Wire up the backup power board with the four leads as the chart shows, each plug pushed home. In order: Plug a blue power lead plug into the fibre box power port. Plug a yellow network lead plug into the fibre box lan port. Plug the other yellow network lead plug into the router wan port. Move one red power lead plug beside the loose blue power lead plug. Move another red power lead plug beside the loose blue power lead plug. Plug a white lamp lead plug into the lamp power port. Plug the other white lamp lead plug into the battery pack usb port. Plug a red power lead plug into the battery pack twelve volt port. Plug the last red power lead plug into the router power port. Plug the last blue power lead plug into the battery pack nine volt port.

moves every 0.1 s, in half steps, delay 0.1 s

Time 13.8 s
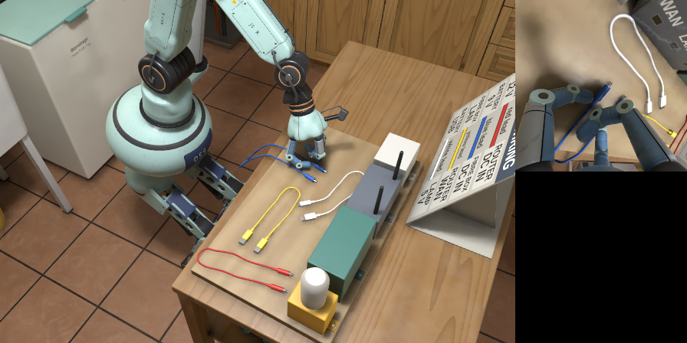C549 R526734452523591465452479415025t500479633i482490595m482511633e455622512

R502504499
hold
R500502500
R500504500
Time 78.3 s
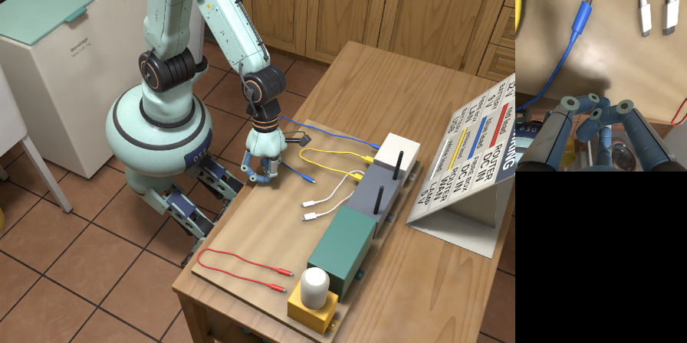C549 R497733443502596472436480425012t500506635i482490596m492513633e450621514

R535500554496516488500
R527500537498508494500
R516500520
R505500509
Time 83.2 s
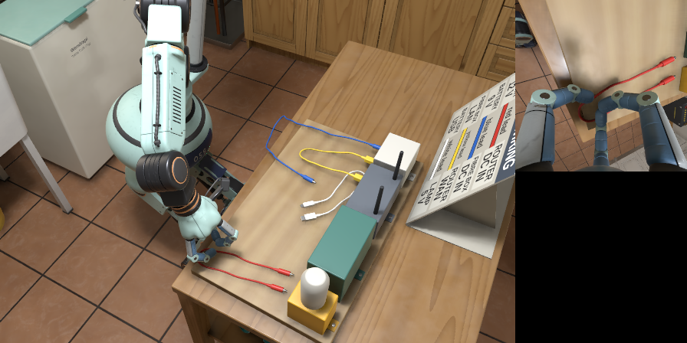C549 R468731394533594493528483405013t500480633i503502623m482510633e447635477

Ri494497493
Ri494497492
Ri495497492
Ri495497492
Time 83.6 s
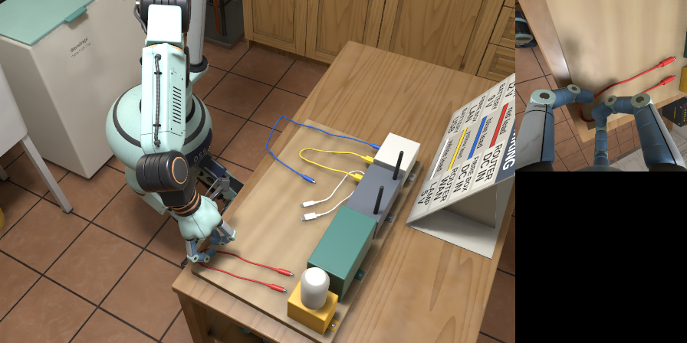C549 R468731394533594493528483405014t500480633i495498614m482510633e447635477

R504502499i496497493
R507502499i496497494
R508504501i496498495
R508508501i496498495
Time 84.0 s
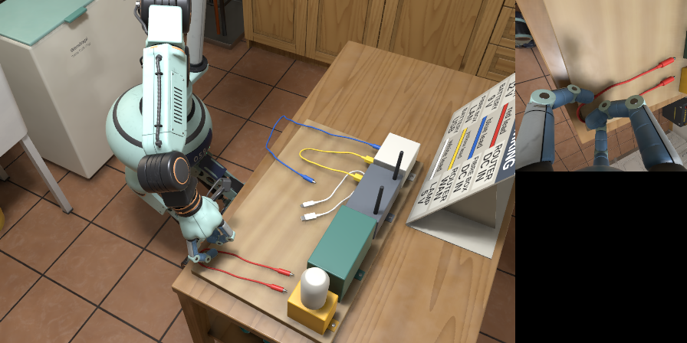C549 R469731393533594493528483405019t500480633i490494605m482510633e448635477

R507510499i496498495
R504508499i496498495
R503508500i496498495
R501510502i497498495
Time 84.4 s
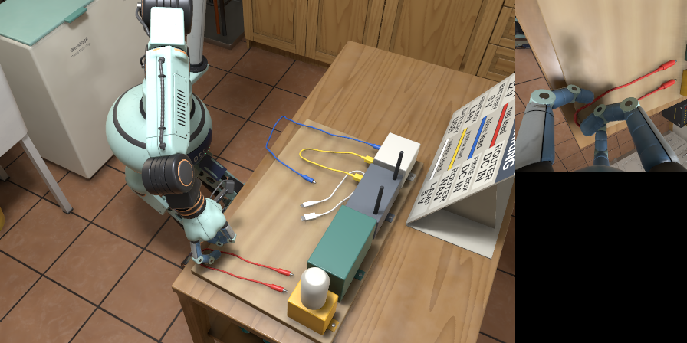C549 R471733394533594493528483405023t500480633i485491599m482510633e448636476

R500508500
R500506500
R500504500
R500504500
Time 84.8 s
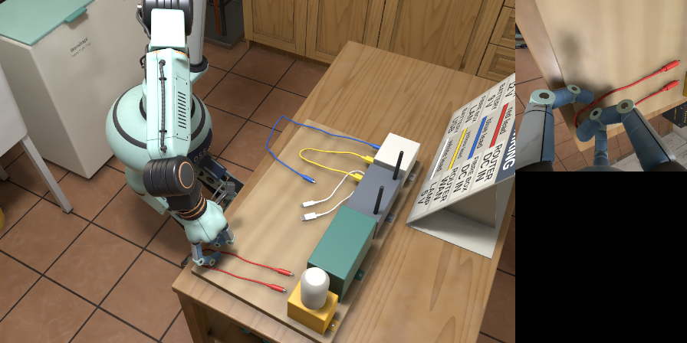C549 R471734394533594493528483405024t500480633i483490595m482510633e448636476

R500504500
R500504500
R500504500
R500504500
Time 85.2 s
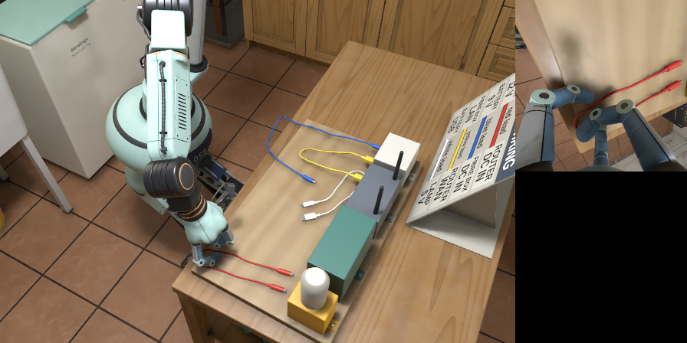C549 R471735394533594493528483405025t500480633i482490595m482510633e448636475

hold
R500504500
R500500500
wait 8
Rt500505505m504497501
hold
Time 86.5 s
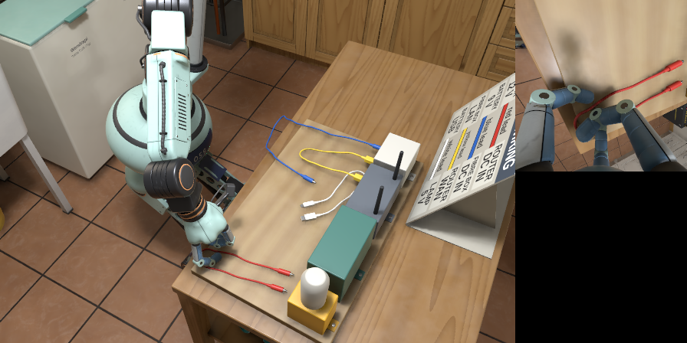C549 R471735394533594493528483405024t500480633i482490595m483510633e448636475

R500502500t500504502m504497501
Rt500498501m506497499
Rt500505504m506497499
R502504499t500507502m506497498
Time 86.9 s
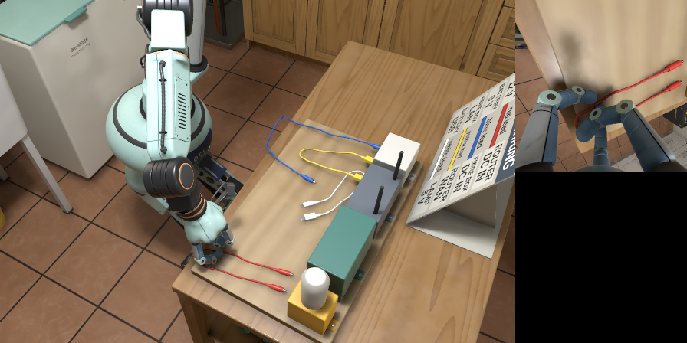C549 R470735394533594493528483405017t500485636i482490595m489506633e448636475

Rt500506502m506497498
Rm506496497
Rm506496497
Rm506496496
Rm507496496
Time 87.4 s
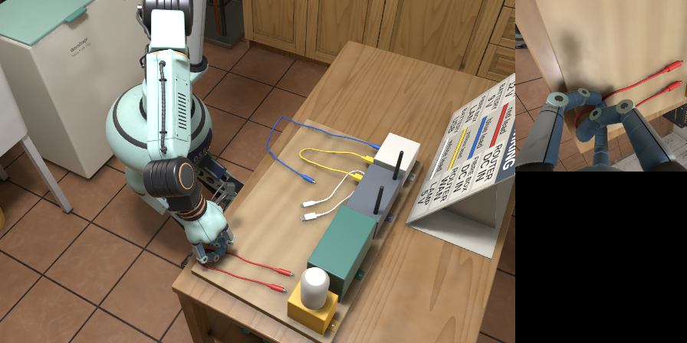C549 R471735394533594493528483405007t500492637i482490595m495503632e448636475

hold
Rm504497500
Rm504497500
Rm504497500
Rm504497500
Rm504497500
Rm504496500
Rm504496500
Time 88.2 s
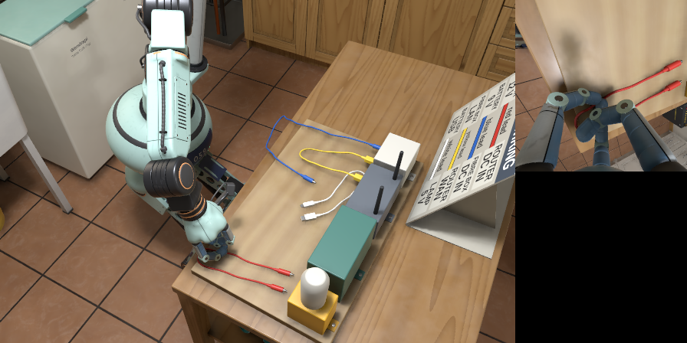C549 R471735394533594493528483405006t500491638i482490595m497503635e448636475

Rm504496500
hold
R501508502500500500500m504497500
R501508502m504497500
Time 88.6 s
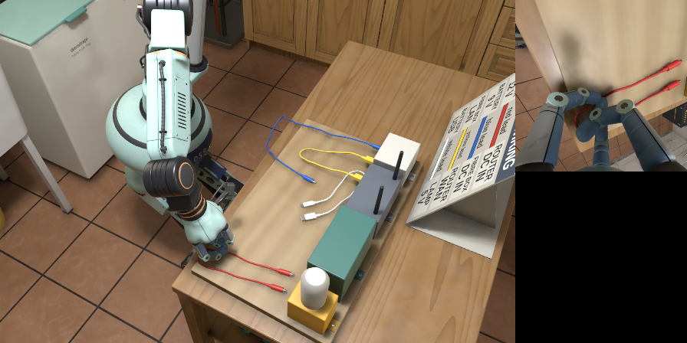C549 R471734393533594493528483405006t500491638i482490595m498502637e448636475

hold
Rm503497500
R501506502m503497501
R501500502
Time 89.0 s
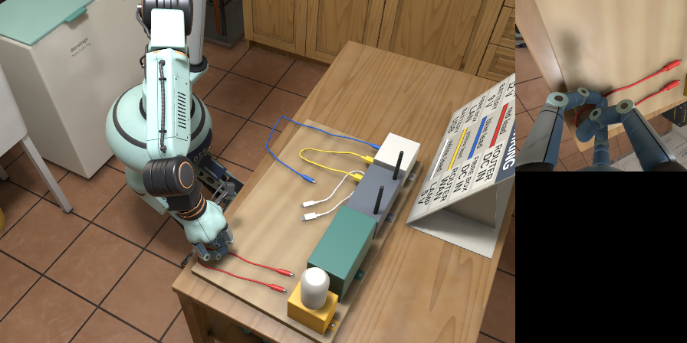C549 R470734393533594492528483406005t500490639i482490595m499502638e448636476

R502492503m502498501
R502486503m501499502
R501482502m500499502
R500486500m500499501
